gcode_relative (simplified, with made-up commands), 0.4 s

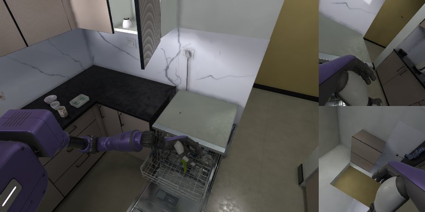R 651 -106 1443, 12 98 17, 99 -13 2, 168, tips 26 -19 216, 37 182 218, 7 183 219, -22 184 213, -49 181 180. L 841 535 943, 74 -53 -41, -49 -85 21, 69, tips 26 -35 218, 41 -130 219, 11 -129 219, -17 -70 116, -37 -69 104. Camera 680 -138 1949, -8 76 -65, 100 8 -2

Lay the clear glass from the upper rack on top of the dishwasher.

T2 G91 G1 X-3.1 Y24.0 Z-91.1 A3.4 B1.0 C5.4 S68.8
